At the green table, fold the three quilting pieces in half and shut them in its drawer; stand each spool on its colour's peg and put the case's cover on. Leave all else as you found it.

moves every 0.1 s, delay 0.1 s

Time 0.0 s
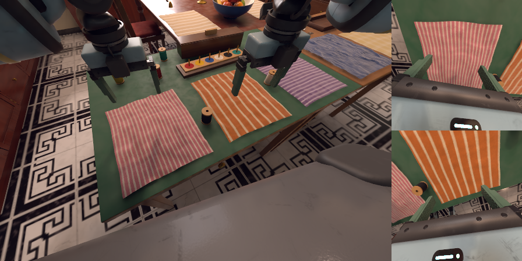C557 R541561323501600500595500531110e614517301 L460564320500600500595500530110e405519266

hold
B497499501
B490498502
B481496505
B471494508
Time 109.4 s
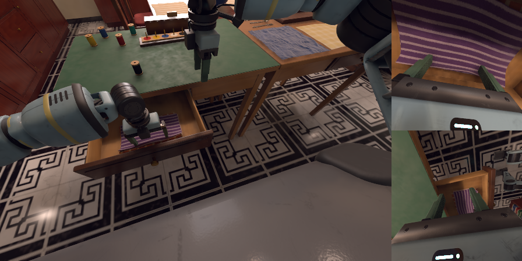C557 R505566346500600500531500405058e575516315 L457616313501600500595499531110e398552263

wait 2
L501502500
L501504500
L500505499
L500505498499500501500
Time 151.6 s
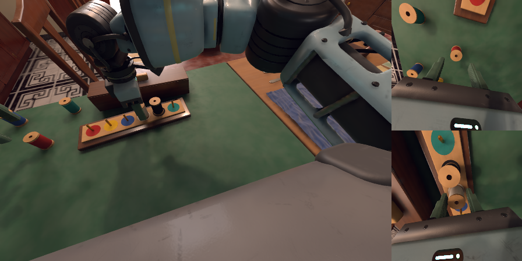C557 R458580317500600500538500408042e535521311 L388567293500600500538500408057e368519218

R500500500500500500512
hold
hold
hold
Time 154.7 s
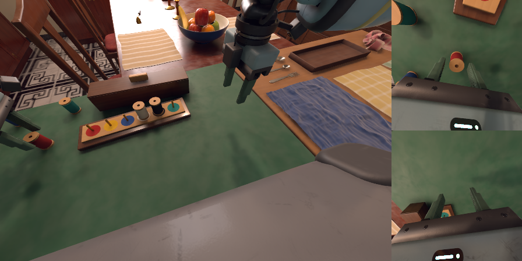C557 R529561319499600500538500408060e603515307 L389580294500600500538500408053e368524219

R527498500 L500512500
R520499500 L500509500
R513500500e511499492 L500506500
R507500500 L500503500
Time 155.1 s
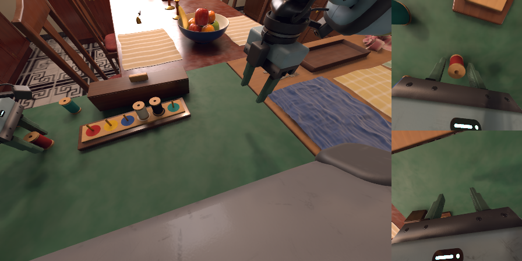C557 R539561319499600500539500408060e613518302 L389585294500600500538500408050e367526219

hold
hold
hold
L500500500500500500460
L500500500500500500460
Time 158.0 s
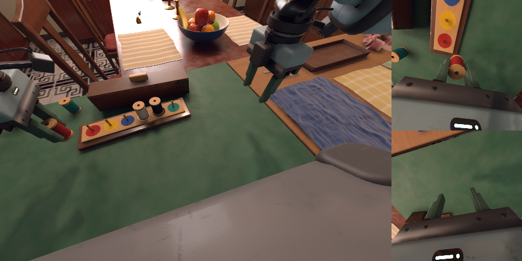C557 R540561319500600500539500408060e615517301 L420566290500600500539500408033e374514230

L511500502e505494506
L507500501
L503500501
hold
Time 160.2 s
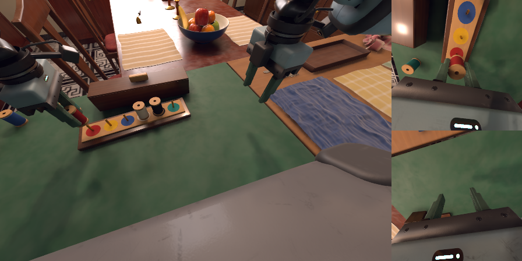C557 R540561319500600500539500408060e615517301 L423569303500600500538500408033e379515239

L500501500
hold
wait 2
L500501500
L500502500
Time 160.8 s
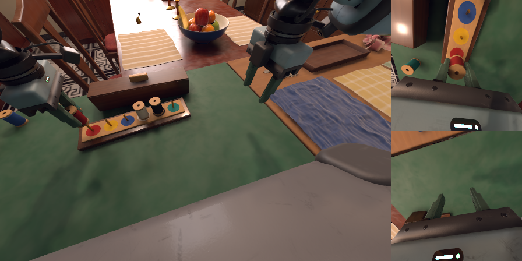C557 R540561319500600500539500408060e615517301 L423569303500600500538500408033e379515239

L500504500
L500505500500500499500
L500505499
L500504500
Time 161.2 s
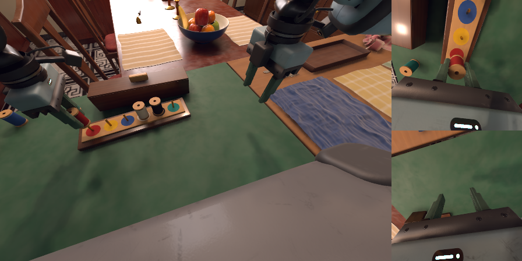C557 R540561319500600500539500408060e615517301 L422571303500600500538500408033e378516239

L500505500e501499501
L500505500
L501505500
L500505500
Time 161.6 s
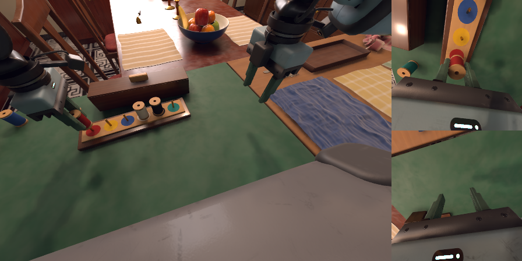C557 R540561319500600500539500408060e615517301 L423573303501600500538500408033e378516239

L500505500
L500505500
L500506500
L500506500
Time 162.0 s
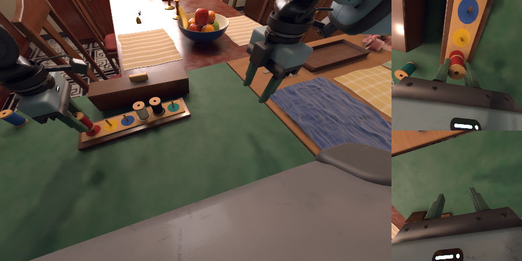C557 R540561319500600500539500408060e615517301 L423575303501600500538500408033e378517239

L500505500
L500505500
L500505500
L500505500
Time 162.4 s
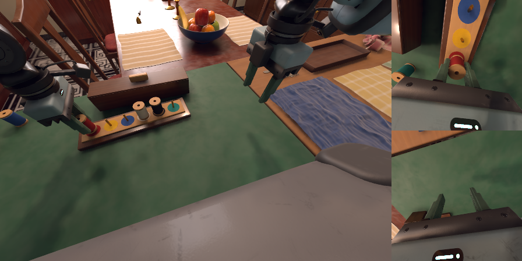C557 R540561319500600500539500408060e615517301 L423578303501600500538500408033e378518240

L500505500
L500505499
L500504499
L500500500
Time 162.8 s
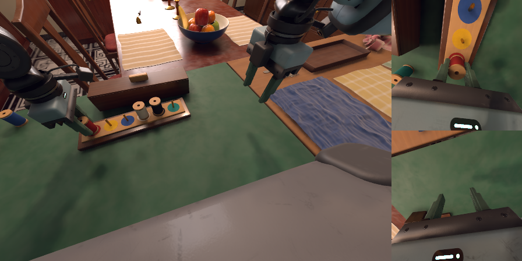C557 R540561319500600500539500408060e615517301 L423580303501600500538500408033e378519240

hold
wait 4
L500500500500500500510
L499500500500500500509
hold
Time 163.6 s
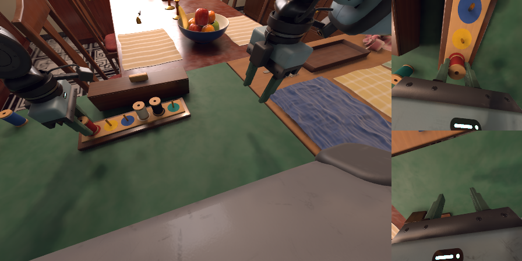C557 R540561319500600500539500408060e615517301 L423580303501600500538500408033e378519240

L500500500
L500500500500500500512
hold
hold
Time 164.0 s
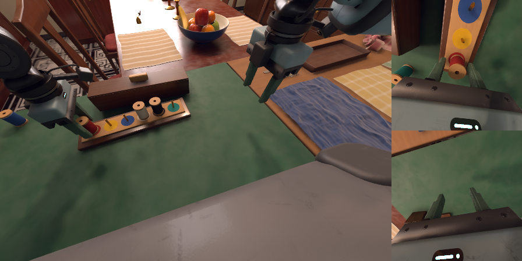C557 R540561319500600500539500408060e615517301 L423580303501600500538500408052e378520240

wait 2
L500499500
L500497500
L500492500
L500488500
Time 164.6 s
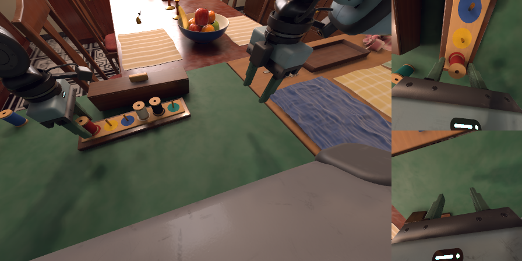C557 R540561319500600500539500408060e615517301 L423579303500600500538500408054e378519240

L501484500
L500481500500500501503
L498478500
L495478499
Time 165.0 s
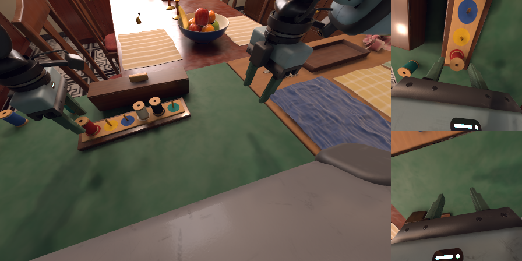C557 R540561319500600500539500408060e615517301 L422572303500600500538500408057e378517239

L487483497
L477489496e493496486
L469496494e490500482
L463499492e488505480
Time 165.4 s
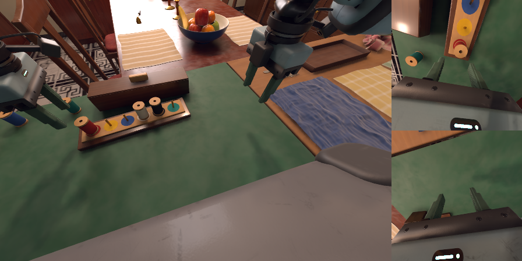C557 R540561319500600500539500408060e615517301 L417565302500600500538500408057e377515236

L460502491e488506479
L459502492
L459502492
L460502492
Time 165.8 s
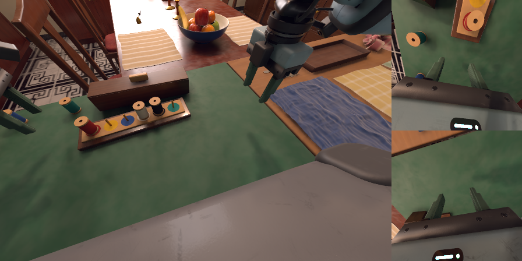C557 R540561319499600500539500408060e615517301 L398565298500600500538500408057e372517226

L459502492
L459501492
L460501492e495503485
L460502492e496502487
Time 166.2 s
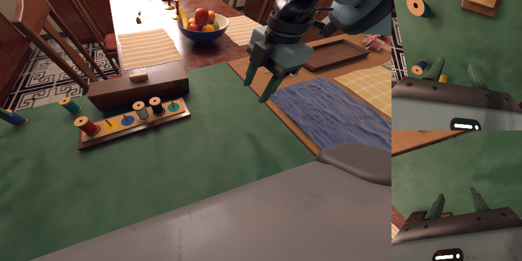C557 R540561319499600500539500408060e615517301 L383566295500600500538500408057e368521219

L460501492e497502491
L459502492
L462501493
L466502493
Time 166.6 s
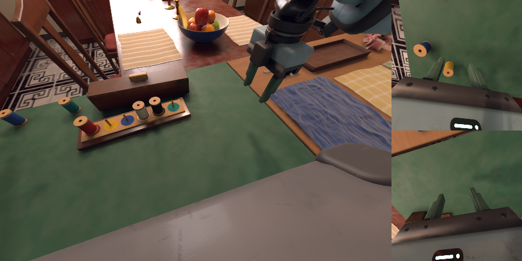C557 R541561319500600500539500408060e615517301 L365566291500600500538500408057e367522214

L472501494
L478501496
L484500498
L490500498
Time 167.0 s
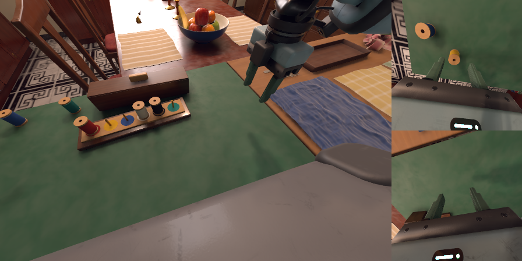C557 R540561319500600500539500408060e615517301 L352567288500600500538500408057e366523213

L495500499
hold
hold
L500502501
L500504501
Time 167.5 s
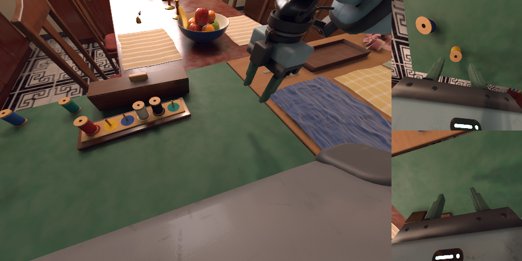C557 R541561319500600500539500408060e615517301 L350567288500600500538500408057e366523213

L500507501
L501511501500499500500
L501515501e500500499
L500517501500500500497e499503500
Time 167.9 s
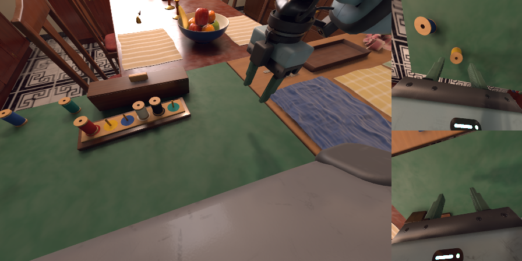C557 R540561319500600500539500408060e615517301 L350569288500600500538500408057e366524213

L500518501e499506500
L500520501e499506501
L500519500e499506500
L500516500500500500497e499505500
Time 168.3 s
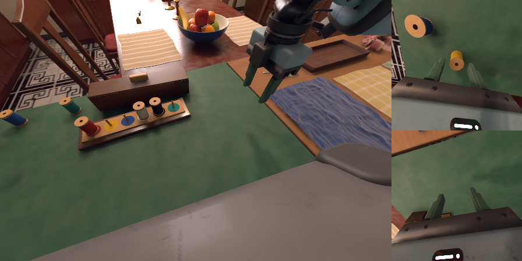C557 R540561319500600500539500408060e615518301 L350578289500600500539500408054e366527213

L500513500e500503501
L500510500
L501507500
L500504500
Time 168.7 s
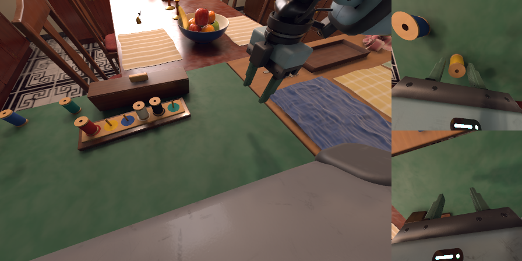C557 R540561319500600500539500408060e615518301 L350584289500600500539500408051e366528213

hold
hold
hold
L500500500500500500460
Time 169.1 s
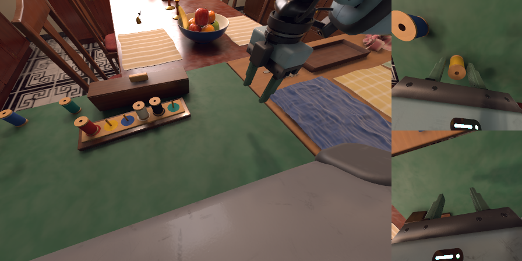C557 R540561319500600500539500408060e615517301 L350585289500600500539500408051e366528213

L500500500500500500460
L500500500500500500460
hold
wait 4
L500497500
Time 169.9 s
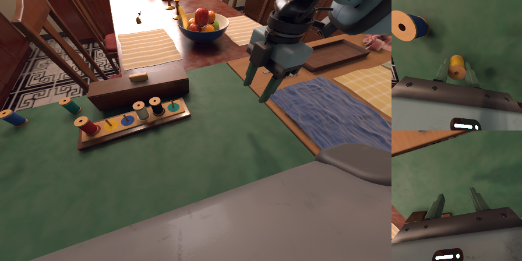C557 R540561319500600500539500408060e615517301 L350585289500600500539500408033e366528213

L500493500
L500487500
L501481500
L502473500
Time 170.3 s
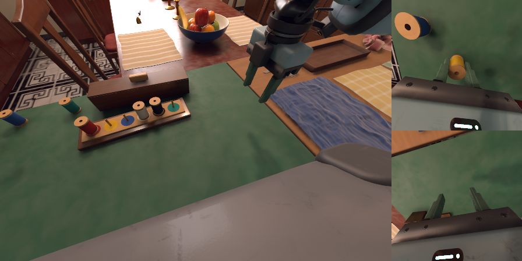C557 R540561319500600500539500408060e615517301 L350581289500600500539500408033e366528213

L504468500
L513472500
L524479500500500499500
L532488499e500494496
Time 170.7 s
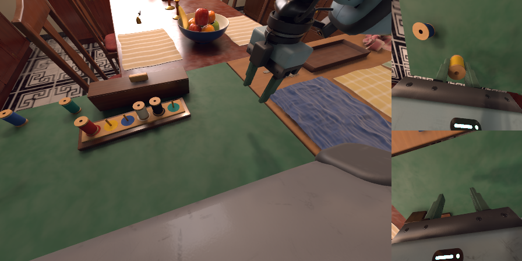C557 R540561319500600500539500408060e615517301 L352570289500600500539500408033e366524213

L536495498e500495495
L537498499e500498496
L538499499e500499498
L538498499e501496501
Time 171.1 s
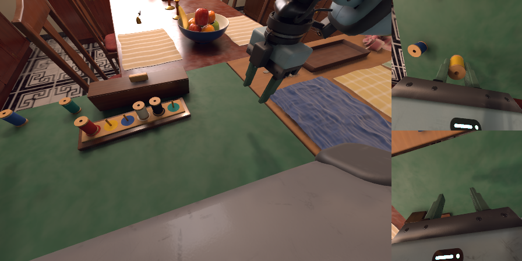C557 R540561319500600500539500408060e615518301 L369567288500600500539500408033e366523211

L537499499
L537498499
L537497499
L537499498
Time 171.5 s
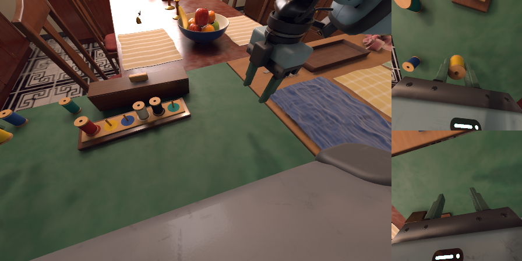C557 R540561319500600500539500408060e615517301 L386566288500600500539500408033e367521213

L537498499
L537498499e505492512
L537498499e506489512
L537498500
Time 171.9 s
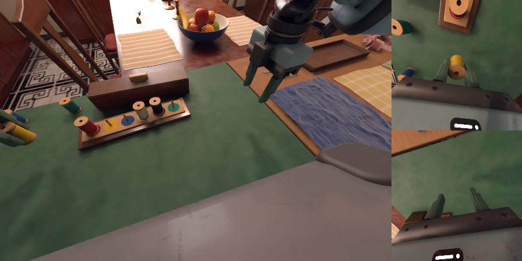C557 R540561319500600500539500408060e615517301 L402566287500600500539500408033e368519217

L537499502
L536500506
L536501508
L535501511e514492526
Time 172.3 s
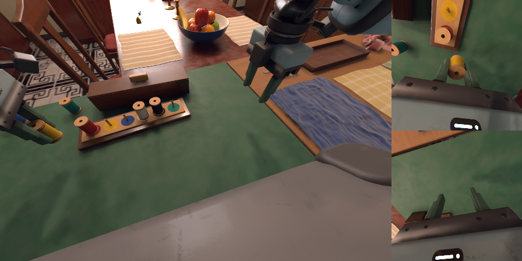C557 R540561319500600500539500408060e615517301 L417565289500600500539500408033e371516225

L534501512e517490527
L531500512
L528500510
L523501508
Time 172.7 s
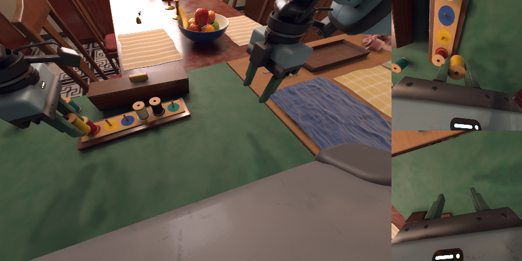C557 R540561319500600500539500408060e615517301 L432566294500600500539500408033e378512236

L518501507
L512501505
L507500502
L503500501
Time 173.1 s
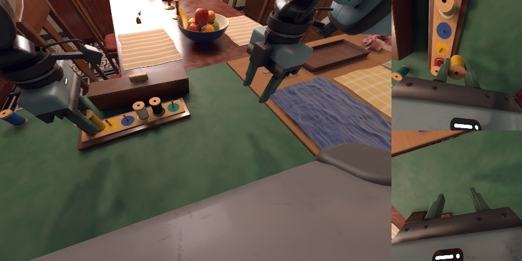C557 R540561319500600500539500408060e615517301 L438566297500600500539500408033e382512243

hold
L500500500
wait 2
L499500501
L499500503
L498501505
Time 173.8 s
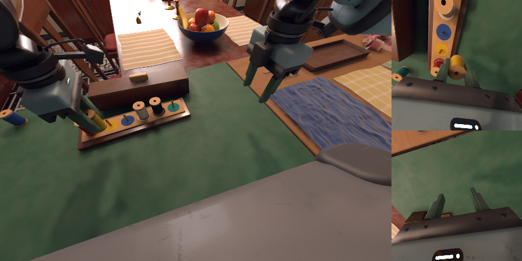C557 R540561319500600500539500408060e615517301 L439566297500600500539500408033e383512243

L497501507
L495501510e503498503
L495501512
L494502514501500501500
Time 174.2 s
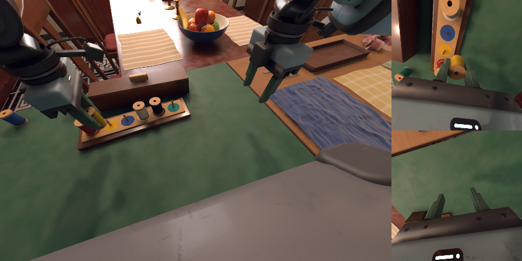C557 R540561319500600500539500408060e615517301 L438566299501600500539500408033e383512244

L494503514
L494502512
L495502511
L497504507
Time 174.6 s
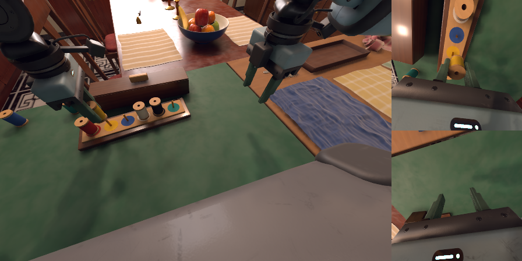C557 R540561319500600500539500408060e615518301 L435567306500600500539500408033e385513247

L499505504
L499504502
L500503501
hold
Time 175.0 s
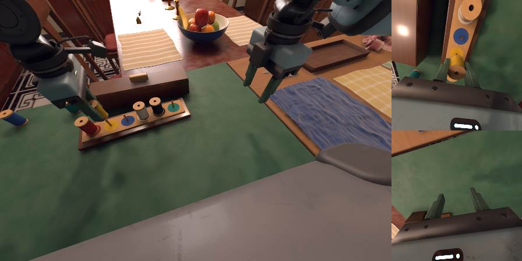C557 R540561319500600500539500408060e615518301 L434569308500600501539501408033e385514248

hold
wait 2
L500501499
L500503499499500500500
L499505500
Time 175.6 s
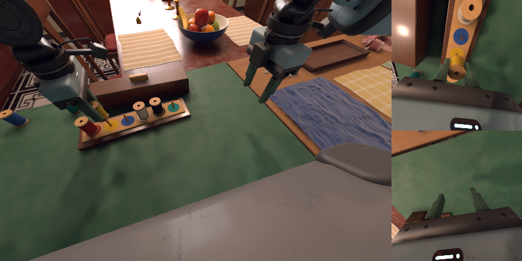C557 R540561319500600500539500408060e615518301 L435570308500600501539501408033e385514248

L499505500
L500505500
L500505500
L500505500
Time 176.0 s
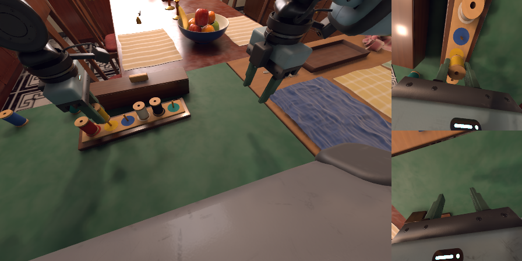C557 R540561319500600500539500408060e615518301 L434572308500600500539500408033e385515248

L500505500
L500505500
L500506500
L500506500
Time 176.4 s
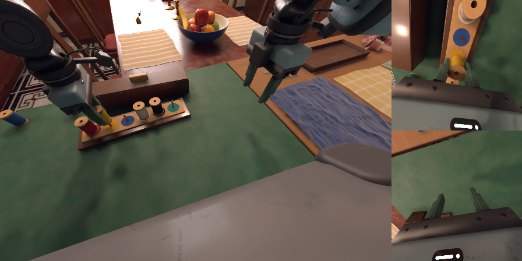C557 R540561319500600500539500408060e615518301 L434574308500600500539500408033e385516248

L500505499e500498499
L500505499
L499505500
L499505500
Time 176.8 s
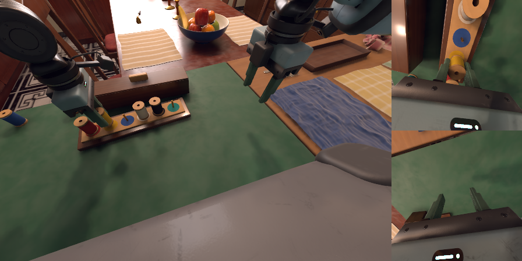C557 R540561319500600500539500408060e615517301 L434576308500600500539500408033e385516248

L500505500
L500506499
L500506499
L499505500
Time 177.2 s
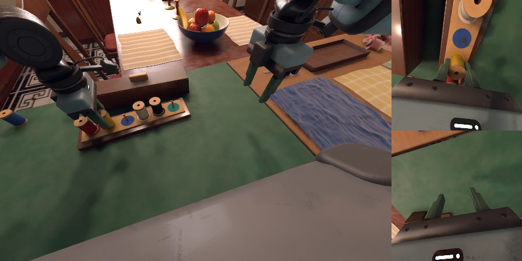C557 R540561319500600500539500408060e615517301 L435579308500600500539500408033e385517249

L499505500
L499504499
L500500500
hold
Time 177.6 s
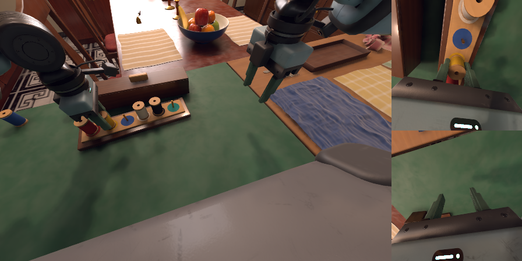C557 R540561319500600500539500408060e615517301 L434580308500600500539500408033e385518249

hold
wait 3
L500500500500500500510
L500500499
hold
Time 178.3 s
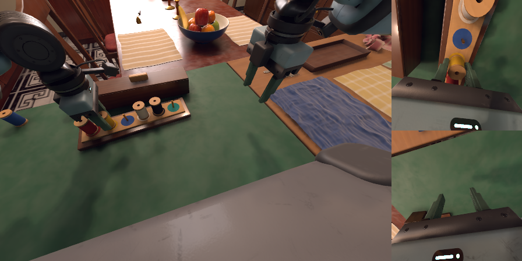C557 R540561319500600500539500408060e615517301 L434580308500600500539500408042e385518249

hold
L500500500500500500511
hold
hold
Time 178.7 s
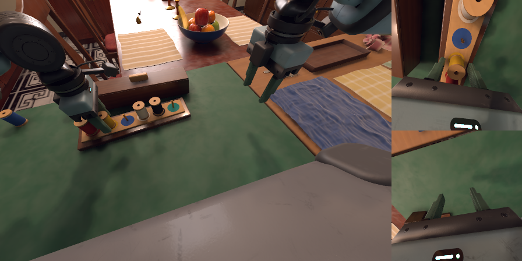C557 R540561319500600500539500408060e615517301 L434580308500600500539500408054e385518249

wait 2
L500498501
L500496501
L500493500
L500489500
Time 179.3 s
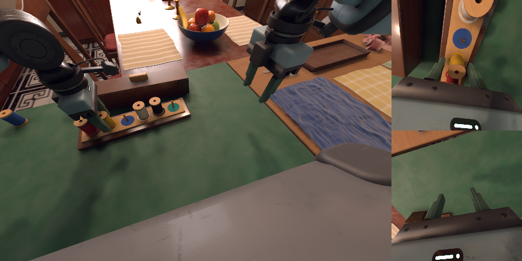C557 R540561319500600500539500408060e615517301 L434579308500600500539500408054e385518249

L500483500
L500479500500500499503
L497477500
L493477501
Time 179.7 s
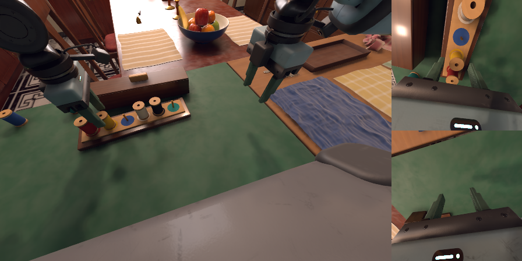C557 R540561319500600500539500408060e615517301 L434571308501600500539500408057e385515248

L484483501e497491492
L473491502
L464497503
L459501503
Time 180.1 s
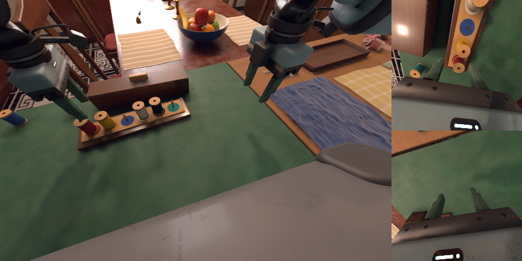C557 R540561319500600500539500408060e614517301 L427565308501600500539500408057e383513244

L457502504
L457502504
L457502503e492503489
L456502503e493503490
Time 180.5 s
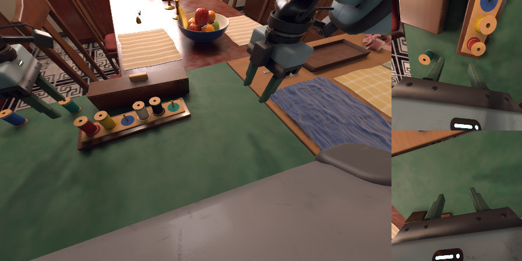C557 R540561319500600500539500408060e615517301 L409565310501600500539499408057e378516239

L457502504e494505492
L457502504e495505493
L457502503e497502496
L456502503
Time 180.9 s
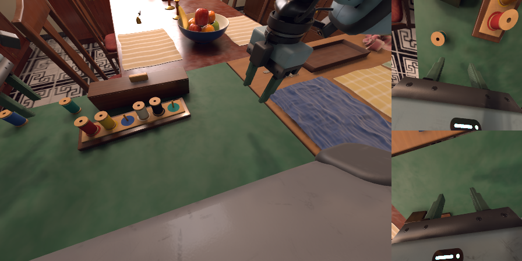C557 R540561319500600500539500408060e615517301 L388566311501600500539499408057e376518235

L457502504
L457502504
L459502503
L462501503
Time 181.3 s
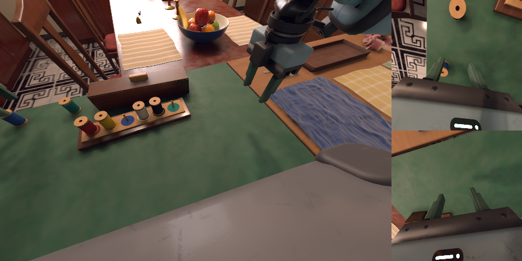C557 R540561319500600500539500408060e615517301 L371567312501600499539499408057e375520236

L468501503
L475501502
L481501501500500501500
L488500501
